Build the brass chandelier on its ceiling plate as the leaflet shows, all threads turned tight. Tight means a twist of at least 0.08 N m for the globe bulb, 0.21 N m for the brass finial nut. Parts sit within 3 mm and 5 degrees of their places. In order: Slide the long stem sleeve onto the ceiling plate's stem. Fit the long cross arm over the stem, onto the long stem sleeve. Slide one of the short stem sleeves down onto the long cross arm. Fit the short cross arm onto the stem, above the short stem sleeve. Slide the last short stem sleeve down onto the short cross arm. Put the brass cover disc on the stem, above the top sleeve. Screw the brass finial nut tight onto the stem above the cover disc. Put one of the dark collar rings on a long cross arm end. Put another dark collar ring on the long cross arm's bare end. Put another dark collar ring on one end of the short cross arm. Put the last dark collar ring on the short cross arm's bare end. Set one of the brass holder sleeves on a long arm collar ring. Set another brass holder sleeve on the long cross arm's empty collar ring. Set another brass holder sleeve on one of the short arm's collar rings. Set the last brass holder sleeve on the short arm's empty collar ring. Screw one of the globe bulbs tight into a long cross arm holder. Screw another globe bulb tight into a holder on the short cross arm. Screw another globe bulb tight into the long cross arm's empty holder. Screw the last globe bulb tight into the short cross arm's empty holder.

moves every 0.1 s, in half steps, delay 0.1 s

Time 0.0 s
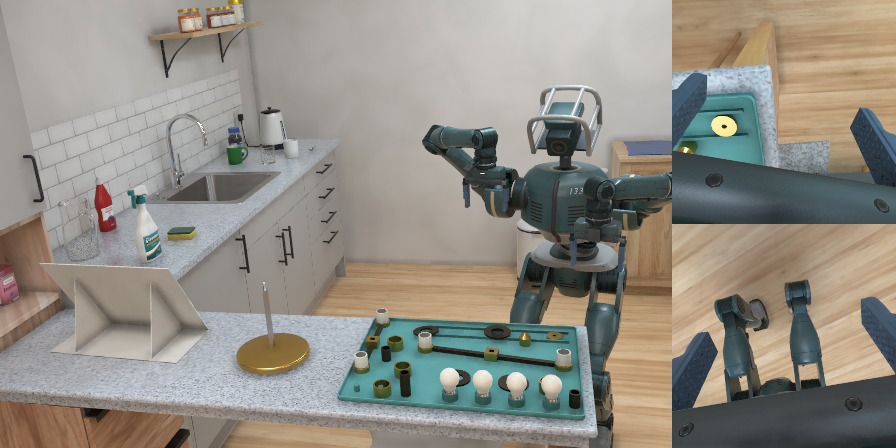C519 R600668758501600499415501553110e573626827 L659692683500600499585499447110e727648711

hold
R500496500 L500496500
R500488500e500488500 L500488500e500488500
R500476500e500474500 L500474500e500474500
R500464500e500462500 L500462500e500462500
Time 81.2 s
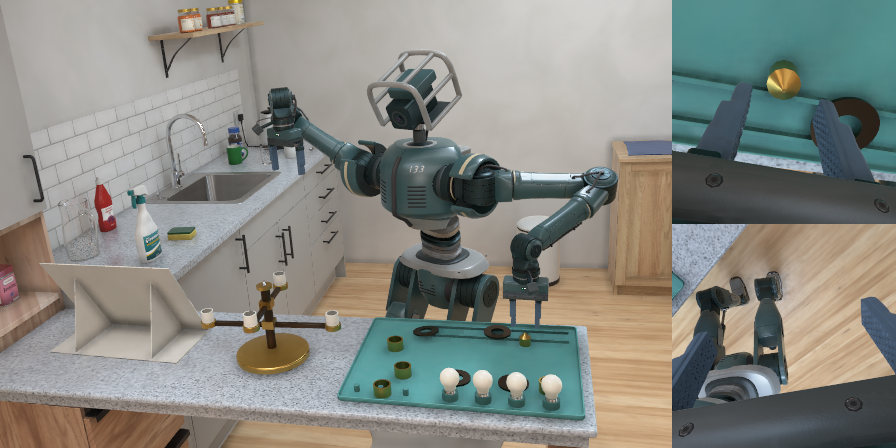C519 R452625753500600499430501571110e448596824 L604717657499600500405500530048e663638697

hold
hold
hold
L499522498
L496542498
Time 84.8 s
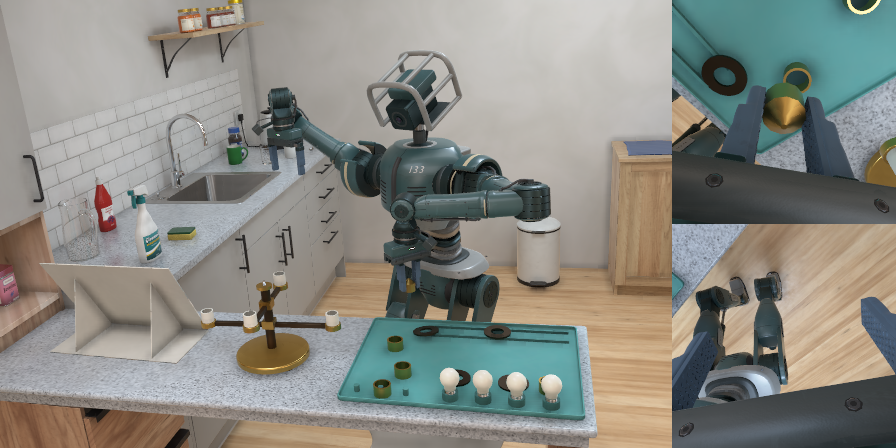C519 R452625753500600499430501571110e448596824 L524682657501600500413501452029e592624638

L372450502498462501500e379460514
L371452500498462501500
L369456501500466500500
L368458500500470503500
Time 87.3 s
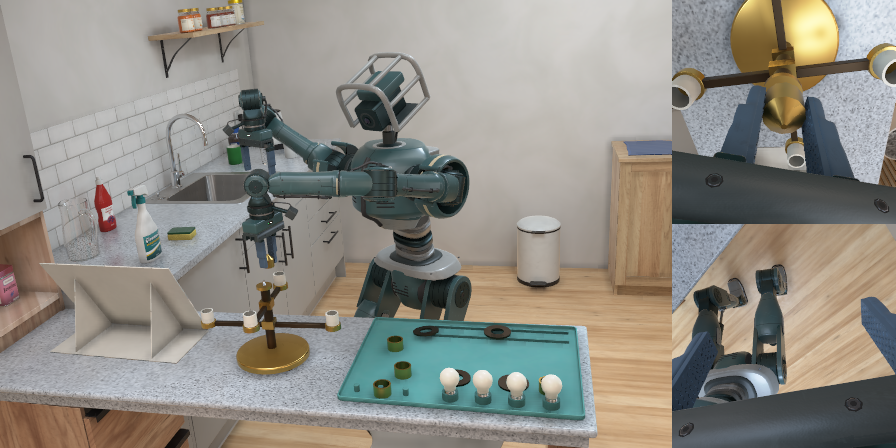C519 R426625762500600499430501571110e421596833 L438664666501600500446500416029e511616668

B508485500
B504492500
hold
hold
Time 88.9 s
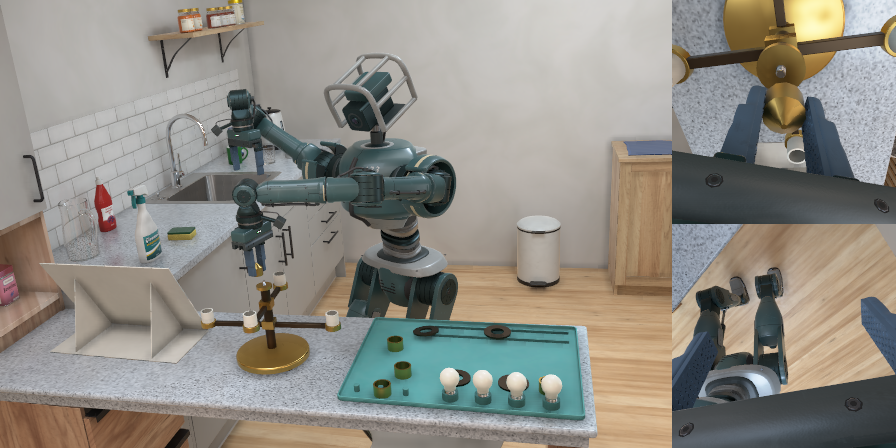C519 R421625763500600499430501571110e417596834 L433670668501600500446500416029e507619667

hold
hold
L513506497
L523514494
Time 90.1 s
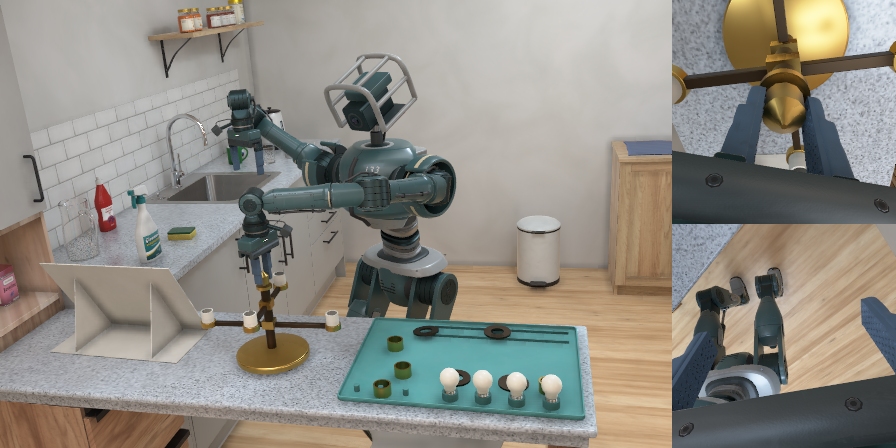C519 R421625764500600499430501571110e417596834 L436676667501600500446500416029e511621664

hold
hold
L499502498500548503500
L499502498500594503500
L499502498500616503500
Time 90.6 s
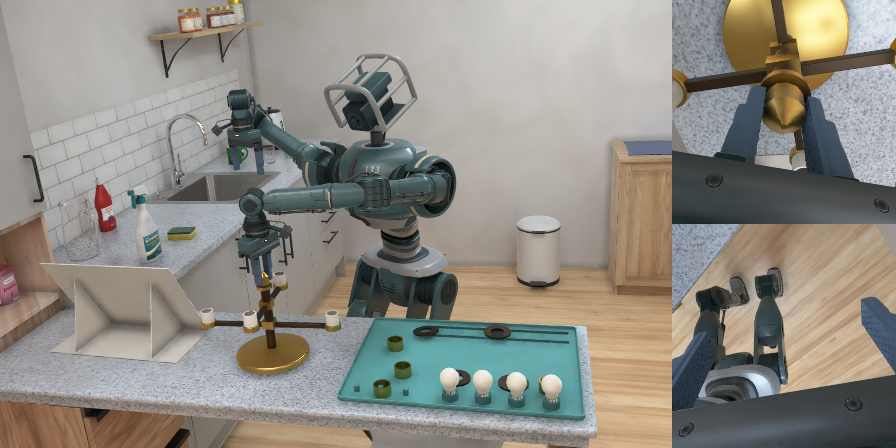C519 R421625764500600499430501571110e417596834 L436676667500600500428500430029e511622664

L499502498500618503500
L499502498498618504500
L499502498498618504500
L499502498498618504500
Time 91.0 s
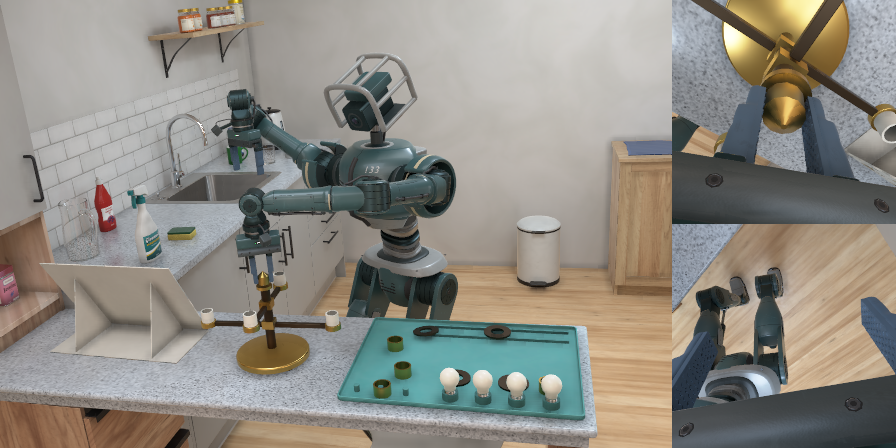C519 R421625764500600499430501571110e417596834 L436676667501600499400501508029e511624663

L499502498501618504500
L499502498501618504500
L499502498501618504500
L499502498501618504500
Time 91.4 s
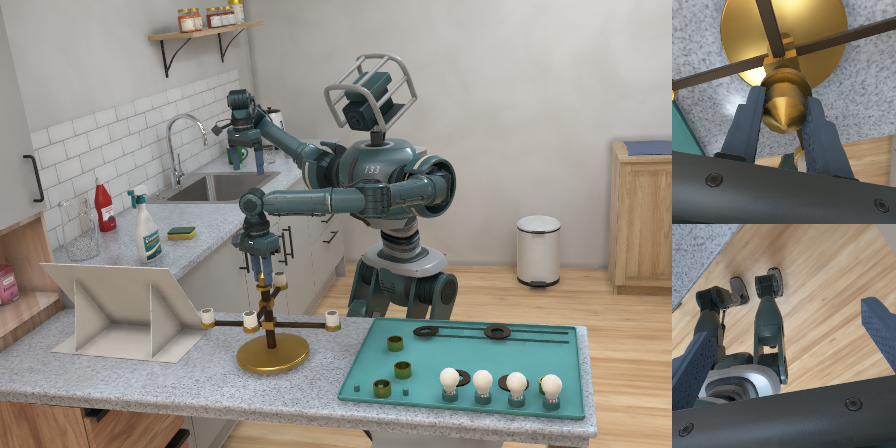C519 R421625764500600499430501571110e417596834 L436676667500600499440501580029e511625663

L499502498503618503500
L499502498501618502500
L499502498501618502500
L499502498501618502500
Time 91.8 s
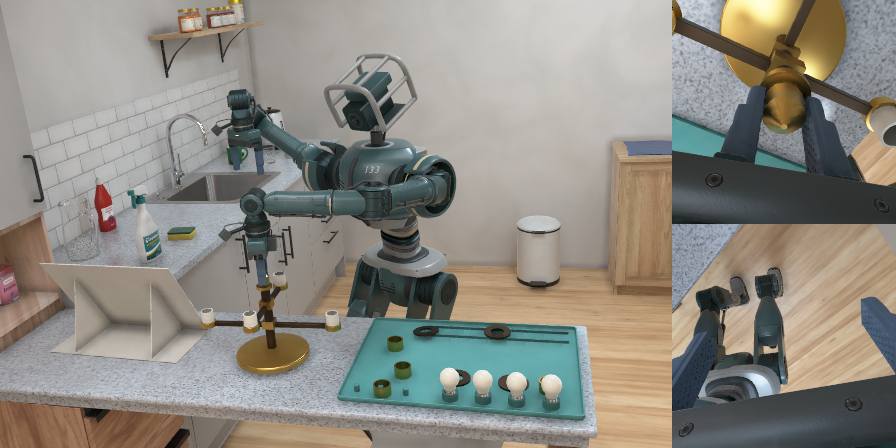C519 R421625764500600499430501571110e417596834 L436676667499600499522501598029e511627663

L499502498501618502500e500500500
L499502498501618502500
L499502498500618503500
L499502498500618503500
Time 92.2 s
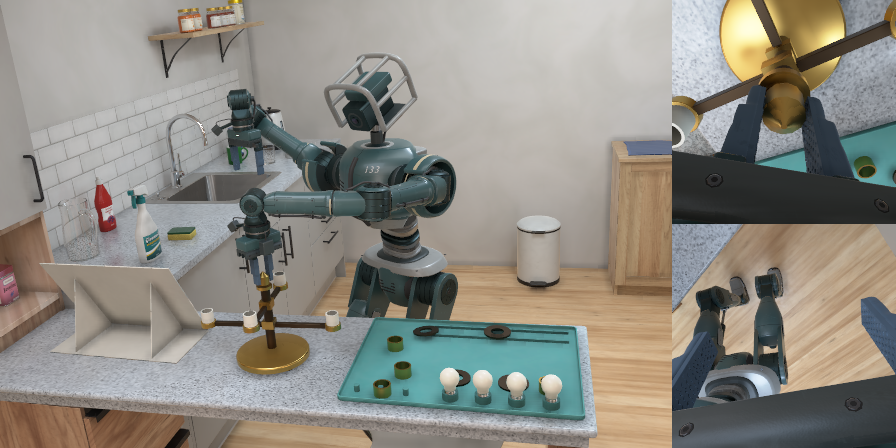C519 R421625764500600499430501571110e417596834 L436677667500600500588500548029e511627663

L499502498500618503500
L499502498500620503500
L499502498501618504500
L499502498501618504500
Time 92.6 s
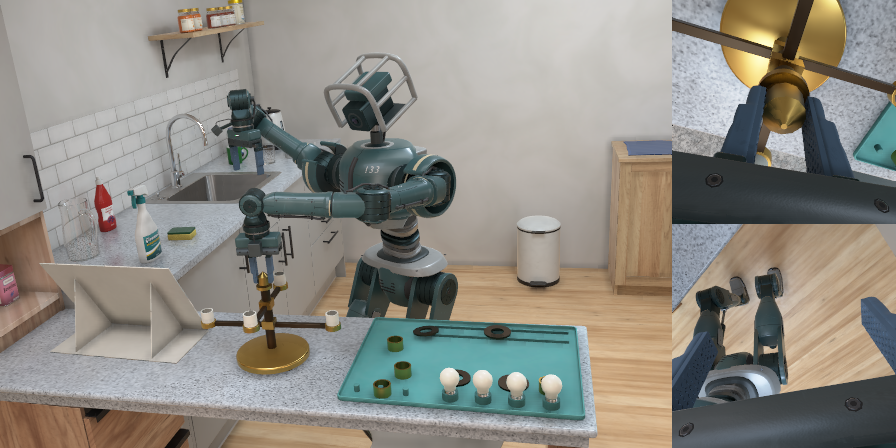C519 R421625764500600499430501571110e417596834 L436677667501600500593499464029e510628663

L499502498501618504500
L499502498501618504500
L499502498501610502500
L499502498501572502500
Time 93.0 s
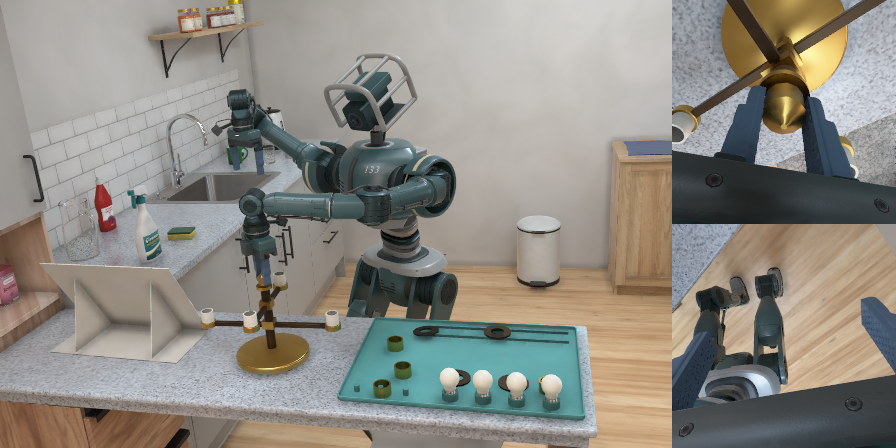C519 R421625764500600499430501571110e417596834 L436677667500600500535500406029e510629663

hold
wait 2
L500500500500500500500
hold
hold
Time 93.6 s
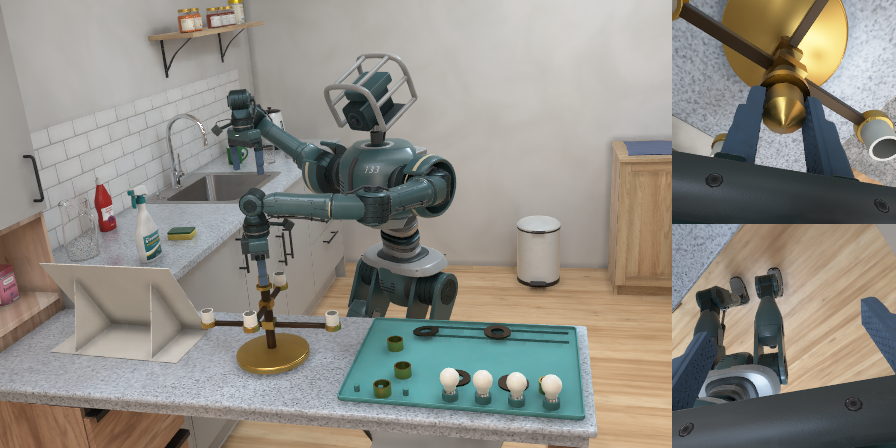C519 R421625763500600499430501571110e417596834 L436677667501600500514499401029e510629663

hold
L500500500500500500510
hold
hold
L500500500
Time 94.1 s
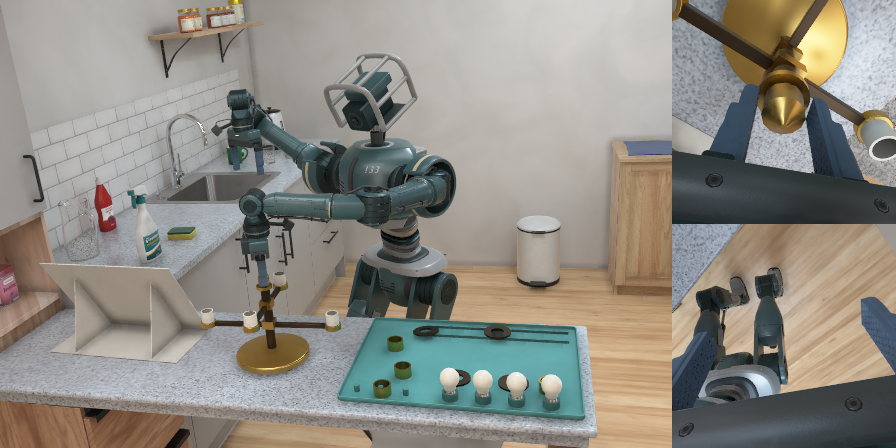C519 R421625763500600499430501571110e417596834 L436677667501600499513499401039e510629663

L500500500501482502500
L499502498501438502500
L500502500502400499500
L500502500500384497500
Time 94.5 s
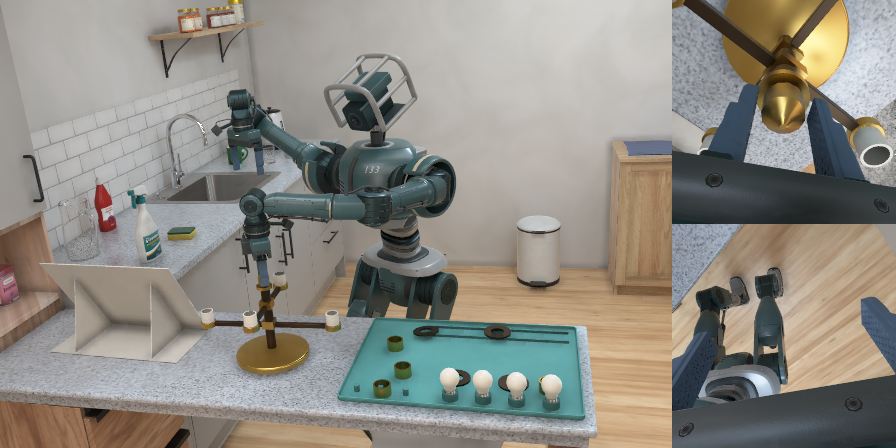C519 R421625763500600499430501571110e417596834 L436677667500600500541500409039e511629662

L500500500500382497500
L500500500500382500500
L500500500500382500500
L502500499500384497500
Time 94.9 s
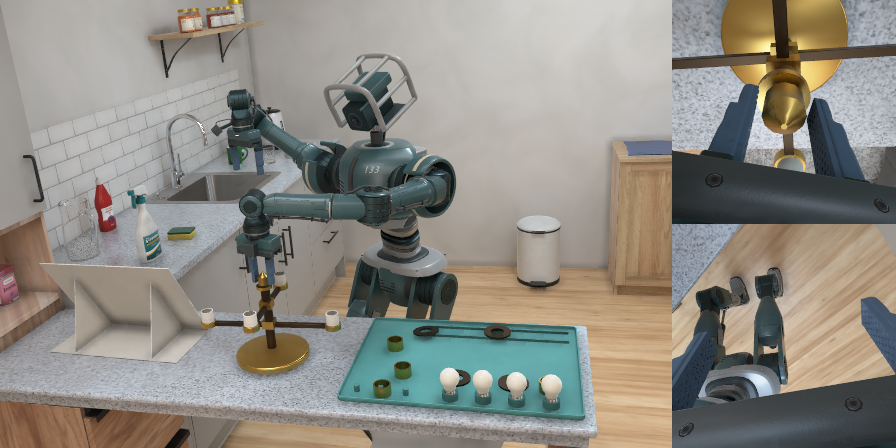C519 R421625763500600499430501571110e417596834 L436677667500600500596500471039e511629662

L500500500500384497500
L500500500500382500500
L500500500500382500500
L500500500502382499500
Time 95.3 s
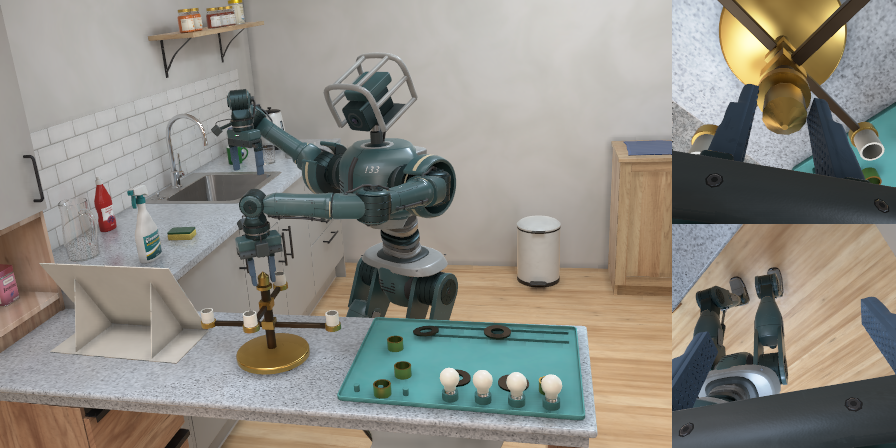C519 R421625764500600499430501571110e417596834 L436677667500600500585500553039e511629662

L498500501502382499500
L500500500499382498500
L500500500499384498500
L500500500502384499500
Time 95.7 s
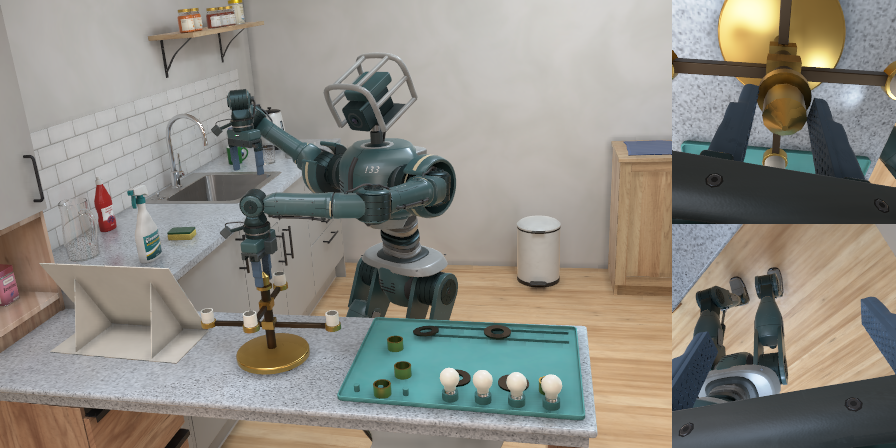C519 R421625763500600499430501571110e417596834 L436677667500600500515500599039e511628662

L500500500502382499500
L502500499500382497500
L500500500500382497500
L500500500500384500500
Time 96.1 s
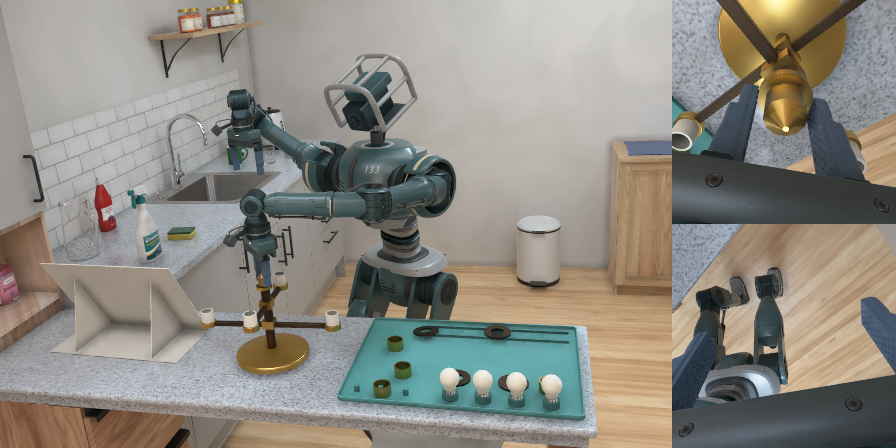C519 R421625763500600499430501571110e417596834 L436677667500600500436500577039e511627663

L500500500500382500500
L500500500502382499500e501486502
L500500500502382499500
L500498500500384497500
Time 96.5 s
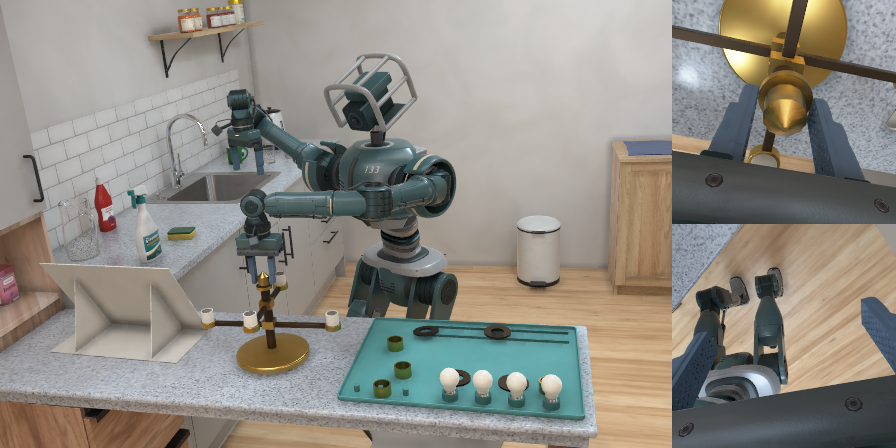C519 R421625763500600499430501571110e417596834 L436677667499600500400499502039e511625663

L500500500500400497480
L500500500500444500500
L500500500500482500500
hold
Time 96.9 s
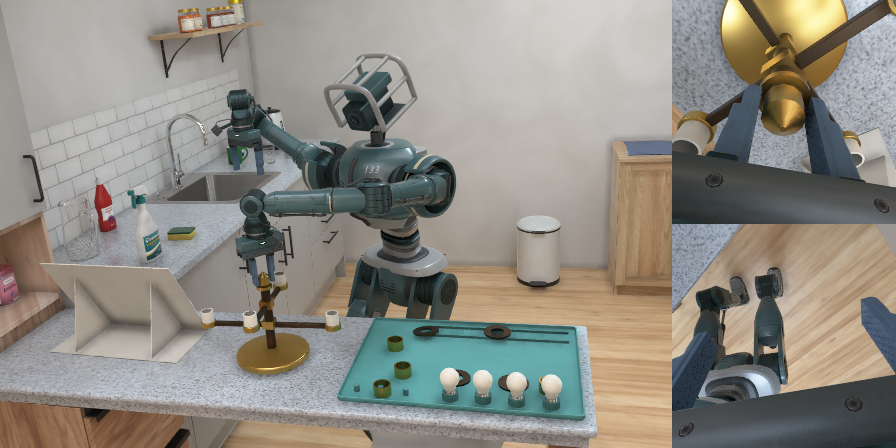C519 R421625763500600499430501571110e417596834 L436677667499600500415499448030e511624663

hold
hold
L500500500500518500500
L500500500500562500500
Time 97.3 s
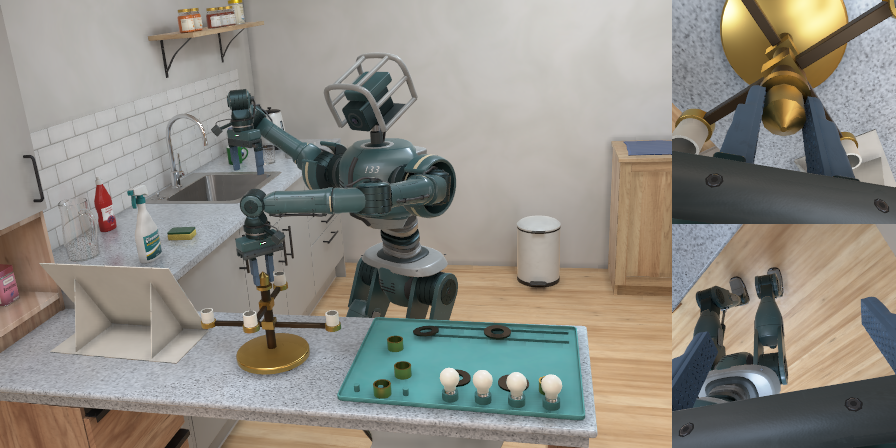C519 R421625764500600499430501571110e417596834 L436677667499600500412499452029e511624663

L500500500500600500500
L500500500500616503500
L500500500500618503500
L500500500500618503500
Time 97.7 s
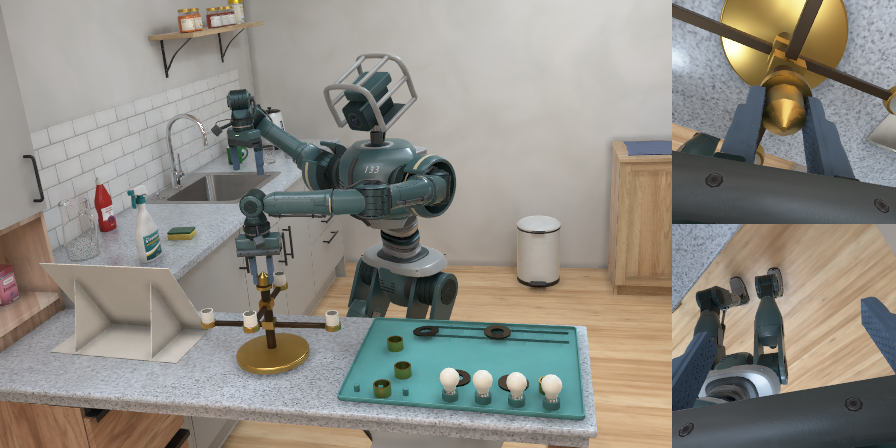C519 R420625763500600499430501571110e417596834 L436677667500600500404500527029e511626663

L500500500500618503500
L500500500500618503500
L500500500501618504500
L500500500501618504500
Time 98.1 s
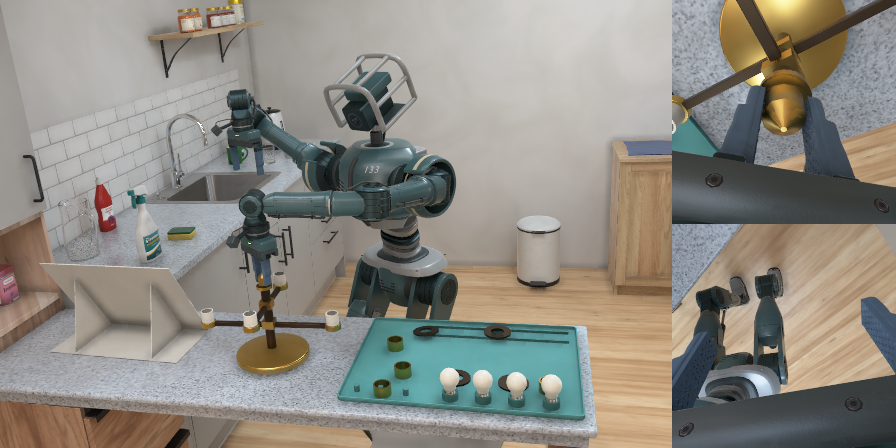C519 R420625764500600499430501571110e417596834 L436677667500600500457501590029e510627663

L502500499500618503500
L502500499501618502500
L502500499501618502500
L502500499501618502500
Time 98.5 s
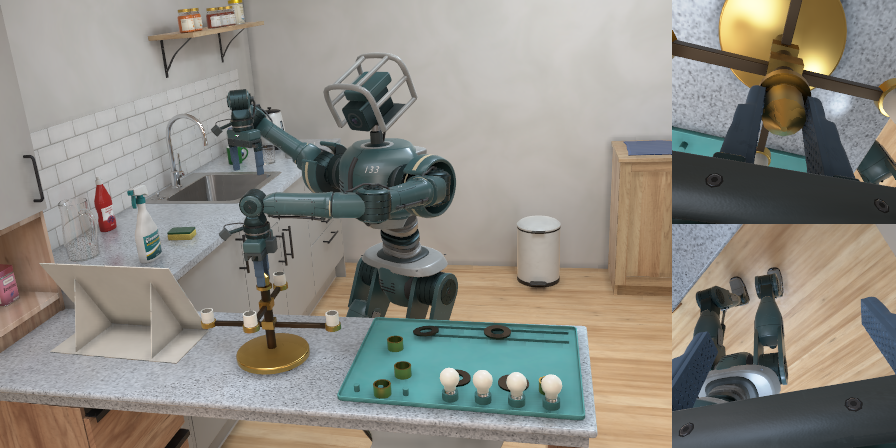C519 R420625764500600499430501571110e417596834 L436677667500600500541500591029e511628662

L502500499501618502500
L500500497500618503500
L500500497500618503500
L500500497500618503500
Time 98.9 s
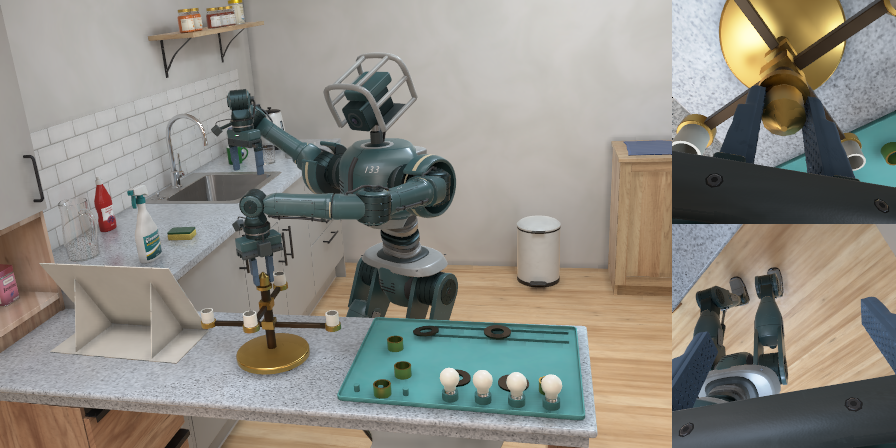C519 R421625764500600499430501571110e417596834 L436677667500600500596500529029e511629662

L500500497500618503500
L500500497500618503500
L500500497500618503500
L500500497500618503500
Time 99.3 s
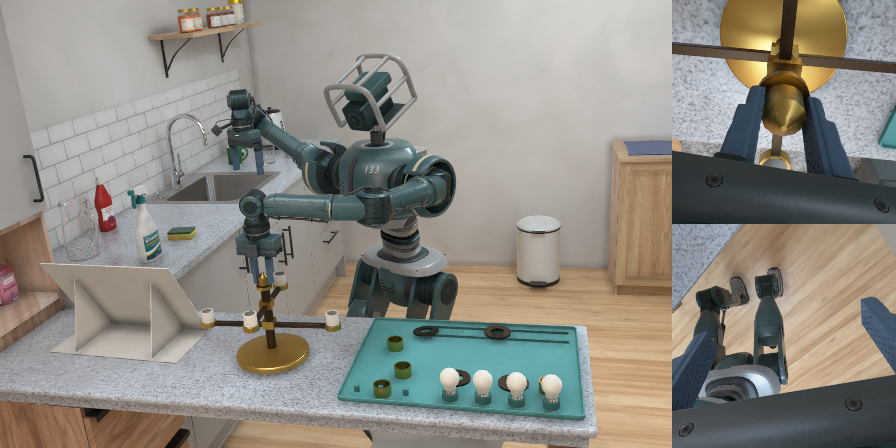C519 R420625764500600499430501571110e417596834 L436677667501600500584500446029e510630662

L499500498501618504500
L499500498501618504500
L499500498501600504500
L499500498500556503500
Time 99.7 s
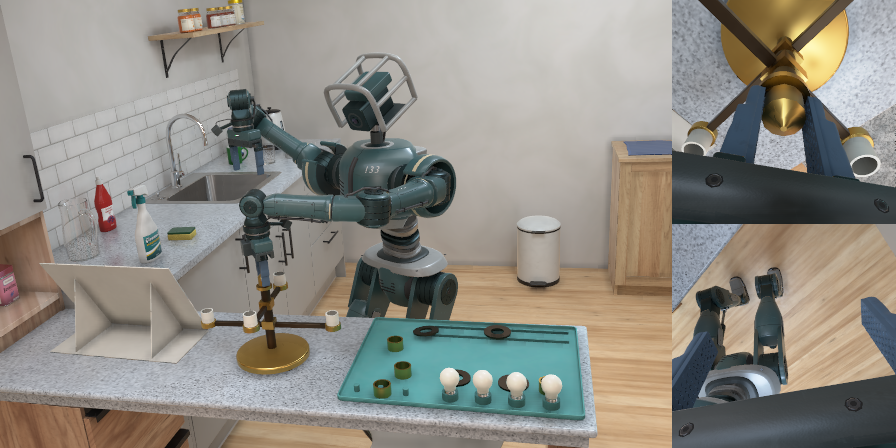C519 R421625764500600499430501571110e417596834 L436677667500600500519500402029e510631662

L499500498501518502500
hold
hold
L499500498501500502510
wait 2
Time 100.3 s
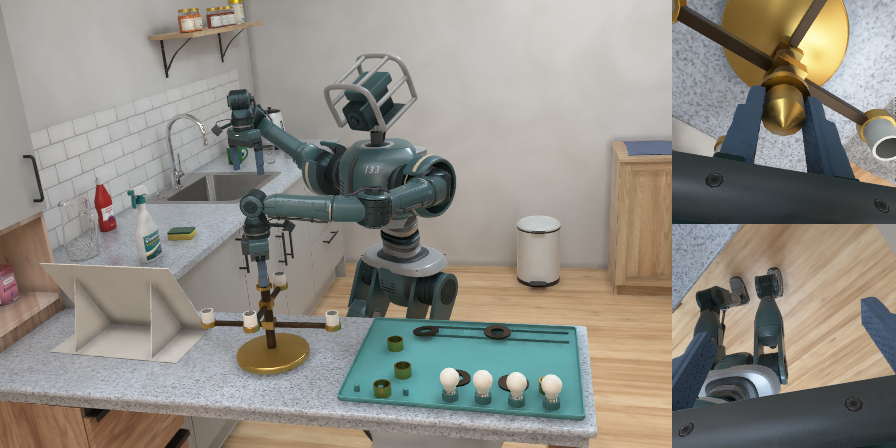C519 R421625764500600499430501571110e417596834 L436677667500600500511500401029e510631662

hold
hold
hold
L500500500500480500500
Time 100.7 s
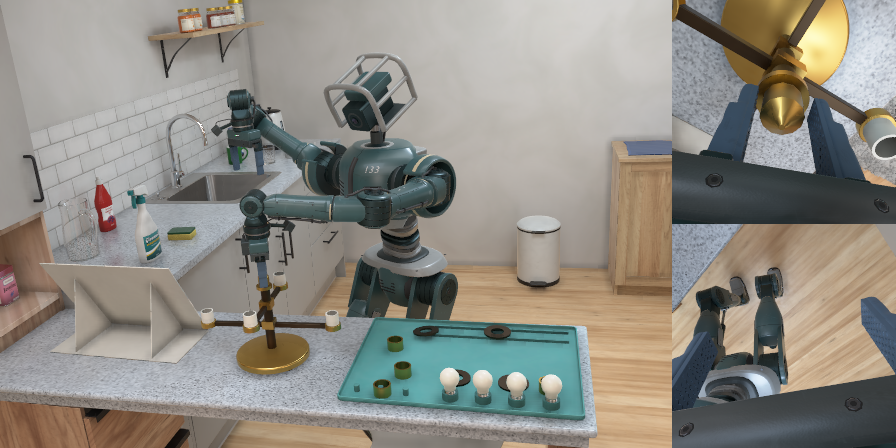C519 R421625763500600499430501571110e417596834 L436677667499600500511500401039e511631662

L500500500500438500500e500492500
L500500500502400499500
L501500502502384499500
L501500502502382499500
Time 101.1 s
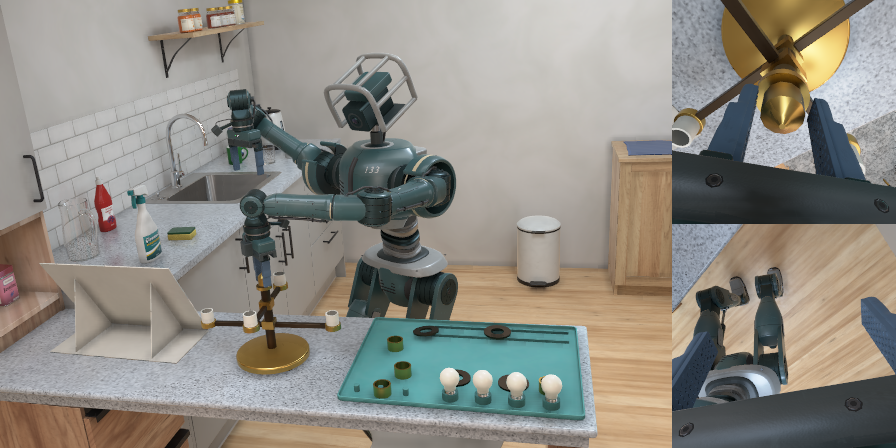C519 R421625763500600499430501571110e417596834 L436677667499600500566500425039e511630662

L500500500502382499500
L500500500502382499500
L500500500500382497500
L500500500500382497500
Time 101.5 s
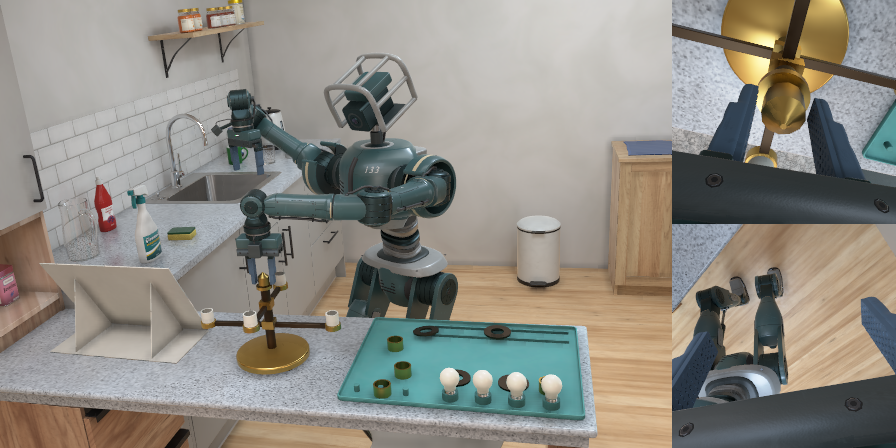C519 R421625763500600499430501571110e417596834 L436677667500600500600500501039e511629662

L500500500502382499500
L500500500500382500500
L500500500500380500500
L498500501502382499500
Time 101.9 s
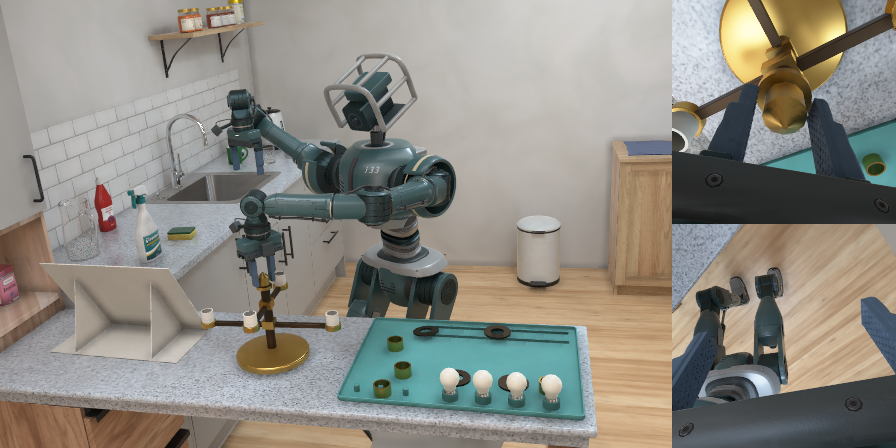C519 R421625763500600499430501571110e417596834 L436677667499600500564501576039e511629662

L500500500502382499500
L500500500500382497500
L500500500500380497500
L500500500502382499500
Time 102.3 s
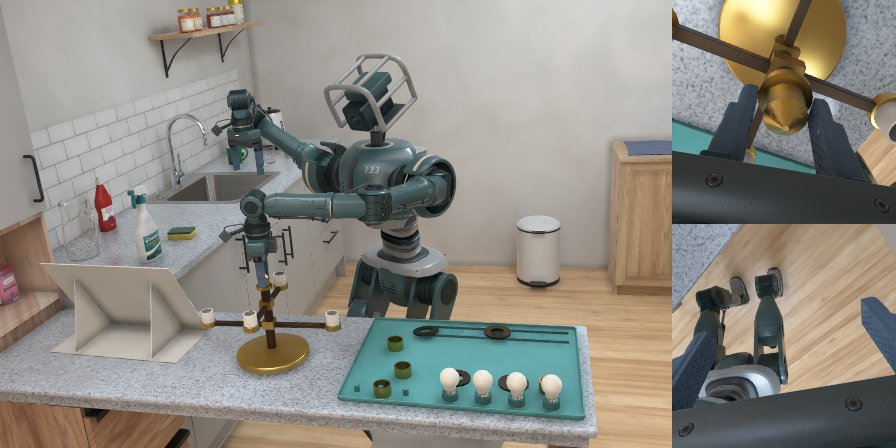C519 R421625763500600499430501571110e417596834 L436677667500600500484500599039e511628662

L500500500500382500500
L500500500500382497500
L500500500502382499500e498490501
L500500500502382499500
